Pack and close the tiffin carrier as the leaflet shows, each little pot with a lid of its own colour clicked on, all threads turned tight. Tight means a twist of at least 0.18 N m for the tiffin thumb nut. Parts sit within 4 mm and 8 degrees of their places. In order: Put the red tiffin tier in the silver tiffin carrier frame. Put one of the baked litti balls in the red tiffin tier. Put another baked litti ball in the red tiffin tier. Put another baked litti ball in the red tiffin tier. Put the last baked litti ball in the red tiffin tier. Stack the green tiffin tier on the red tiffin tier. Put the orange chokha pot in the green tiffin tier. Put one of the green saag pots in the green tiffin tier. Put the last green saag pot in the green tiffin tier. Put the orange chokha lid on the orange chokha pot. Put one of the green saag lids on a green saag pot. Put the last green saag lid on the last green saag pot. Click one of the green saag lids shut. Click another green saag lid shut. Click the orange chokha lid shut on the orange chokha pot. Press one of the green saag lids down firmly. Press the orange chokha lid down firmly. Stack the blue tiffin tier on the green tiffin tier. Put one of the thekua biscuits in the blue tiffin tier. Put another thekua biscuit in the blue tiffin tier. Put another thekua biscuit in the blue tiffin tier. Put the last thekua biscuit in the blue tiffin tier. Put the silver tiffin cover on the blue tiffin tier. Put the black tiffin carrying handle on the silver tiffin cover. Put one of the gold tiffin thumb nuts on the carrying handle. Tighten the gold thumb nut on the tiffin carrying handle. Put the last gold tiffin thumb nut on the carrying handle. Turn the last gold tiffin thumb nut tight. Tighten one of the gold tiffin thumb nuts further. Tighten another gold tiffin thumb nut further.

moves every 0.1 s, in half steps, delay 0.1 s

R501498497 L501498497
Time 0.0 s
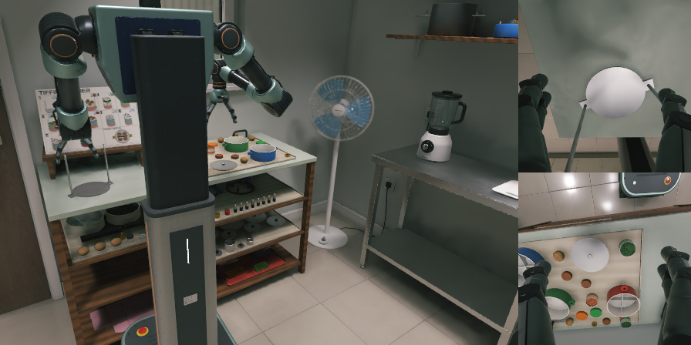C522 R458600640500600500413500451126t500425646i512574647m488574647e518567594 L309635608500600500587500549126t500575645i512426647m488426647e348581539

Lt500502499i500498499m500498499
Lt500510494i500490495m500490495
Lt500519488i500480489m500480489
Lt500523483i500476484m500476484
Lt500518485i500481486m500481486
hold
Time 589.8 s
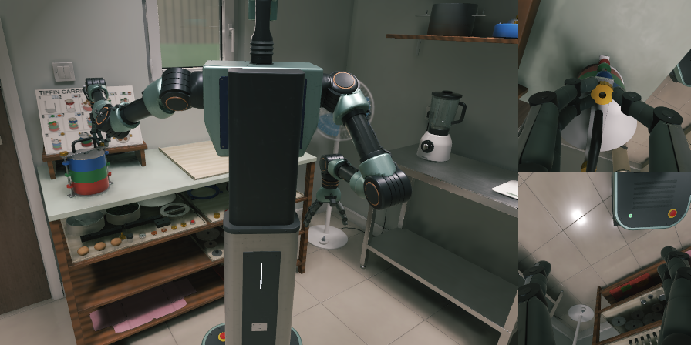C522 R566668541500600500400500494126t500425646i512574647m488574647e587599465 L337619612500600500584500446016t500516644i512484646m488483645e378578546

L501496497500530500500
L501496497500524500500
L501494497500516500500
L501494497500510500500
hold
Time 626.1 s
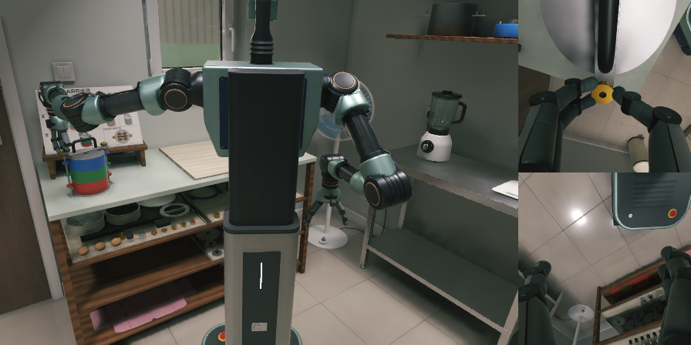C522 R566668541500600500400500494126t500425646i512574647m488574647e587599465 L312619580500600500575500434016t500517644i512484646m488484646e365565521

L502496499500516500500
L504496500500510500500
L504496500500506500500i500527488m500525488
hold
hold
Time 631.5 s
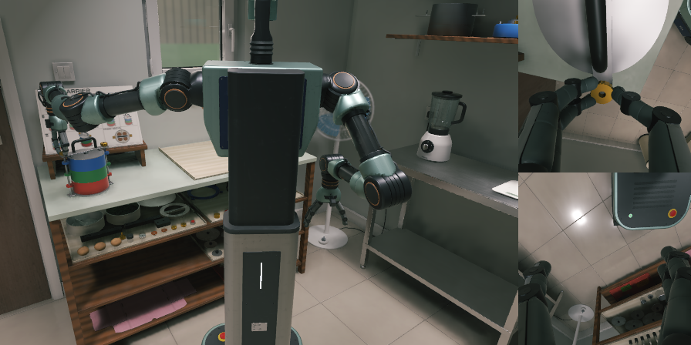C522 R566668541500600500400500494126t500425646i512574647m488574647e587599465 L311619580499600500570501428015t500516644i512484646m488483646e365565521

hold
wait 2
Lt500475487i500520492m500521491
Lt500491497i500507498m500508498
Lt500501500i500499500m500499500
Lt500502500i500498500m500498500
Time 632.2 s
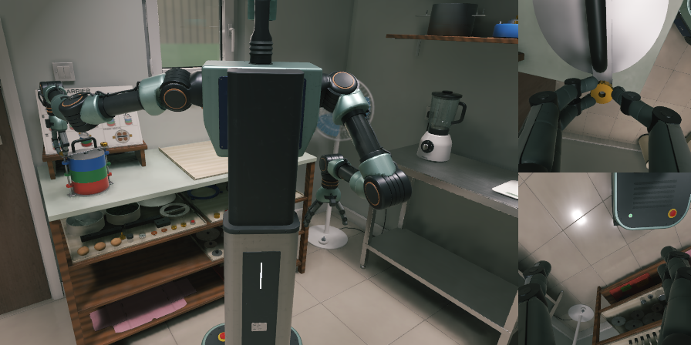C522 R566668541500600500400500494126t500425646i512574647m488574647e588599465 L311618580499600500570501429016t500516644i512484646m488483646e365565521

Lt500503499i500498499m500498499
Lt500504499i500497499m500498499
Lt500505501i500495500m500497500
Lm500497500
Lt500503501
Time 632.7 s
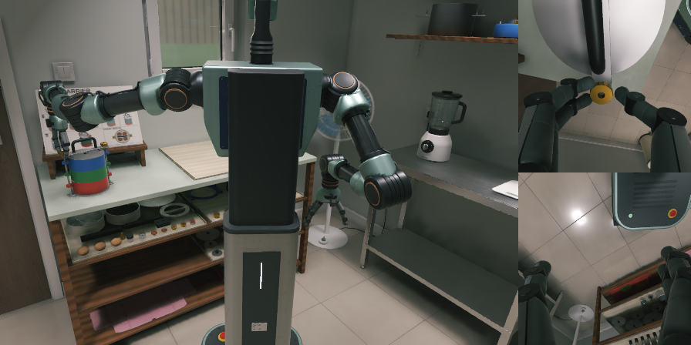C522 R566668541500600500400500494126t500425646i512574647m488574647e587599465 L312618580500600500569500428026t500521644i512479646m488477646e365565521

Lm500499500
hold
L502498499t500501500m500501500
hold
L502494499t500503500i500497500m500498500
L502480499m500498500
L502464499
L503448498
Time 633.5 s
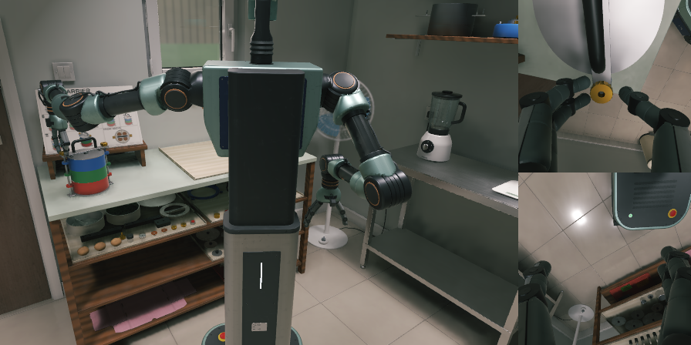C522 R566668541500600500400500494126t500425646i512574647m488574647e587599465 L312617580500600500569500428035t500527645i512475646m488475646e365565521

L503442498
L501460497
hold
hold
hold
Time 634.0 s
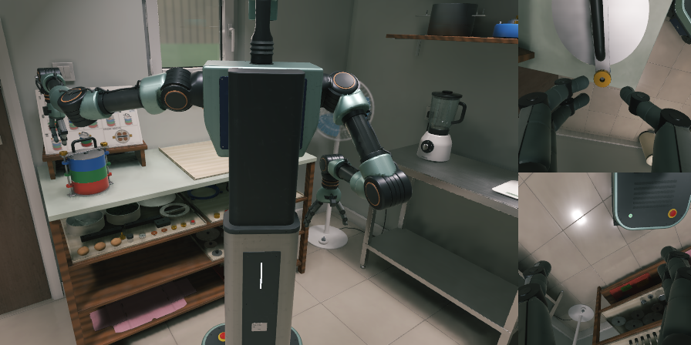C522 R566668541500600500400500494126t500425646i512574647m488574647e587599465 L311607580500600500569500428037t500527645i512474646m488474646e364561521

hold
hold
L515474514t500509500i500491500m500491500
L527454533t500517500i500483500m500483500
L546462561t500524500i500476500m500476500
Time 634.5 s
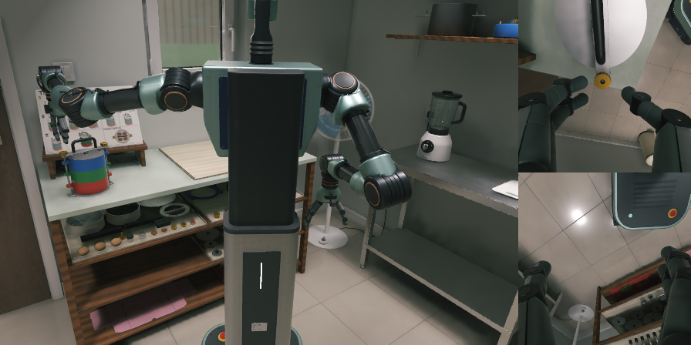C522 R566668541500600500400500494126t500425646i512574647m488574647e587599465 L314602584500600501569501428051t500535645i512467647m488467647e365562525

L561486582t500527500i500473500m500473500
L568502592t500527500i500472500m500472500
L570512596t500523500i500479500m500478500
L574516591t500515500i500485500m500485500
L578514586t500509499i500492499m500492499
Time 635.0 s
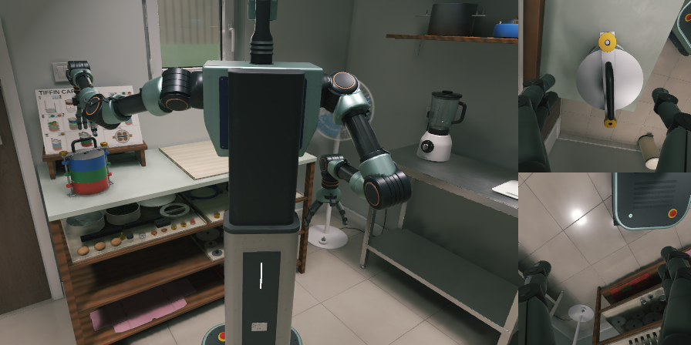C522 R566668541500600500400500494126t500425646i512574647m488574647e587599465 L330603606500600500569500428122t500570646i512432647m488431647e373569543

L580512582t500503499
L585510582
L588508580
L590506576
L593506577
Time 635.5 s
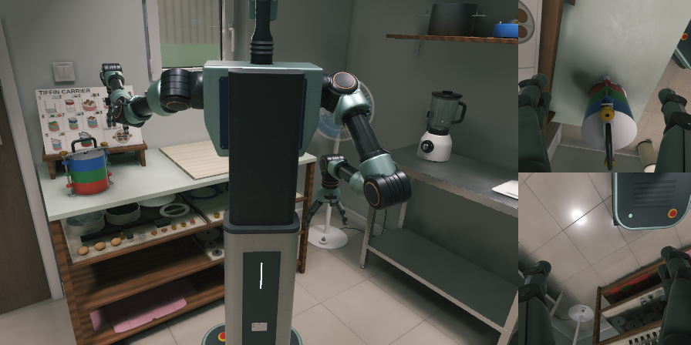C522 R566668541500600500400500494126t500425646i512574647m488574647e587599465 L355607631500600500569500428126t500575645i512426646m488426646e391574565

L591504573500500500500
L591502569
L583502560
L567502548
L546500533
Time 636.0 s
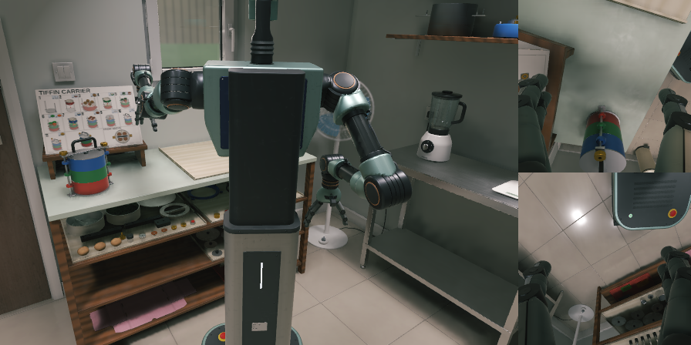C522 R566668541500600500400500494126t500425646i512574647m488574647e587599465 L376608648500600500569500428126t500575645i512426646m488426646e404570576

L523498514
L508498502
hold
hold
hold
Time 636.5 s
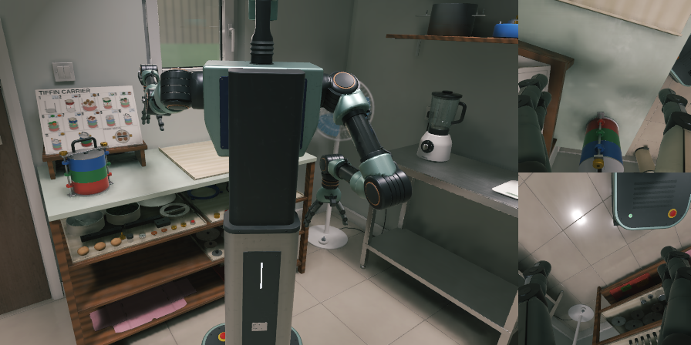C522 R566668541500600500400500494126t500425646i512574647m488574647e587599465 L380608652500600500569500428126t500575645i512426646m488426646e408568579

hold
L498498497
hold
hold
L501498497
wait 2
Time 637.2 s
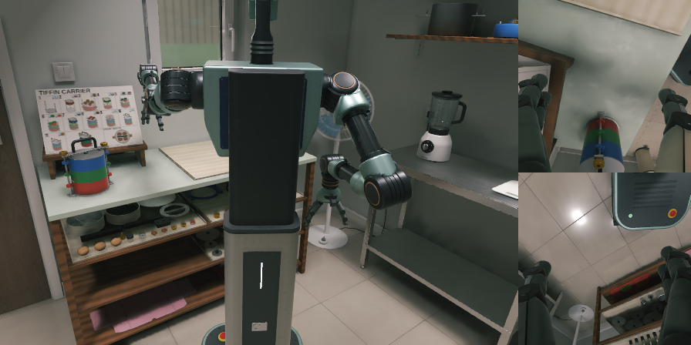C522 R566668541500600500400500494126t500425646i512574647m488574647e587599465 L380608652500600500569500428126t500575645i512426646m488426646e408568579

hold
hold
hold
hold
hold
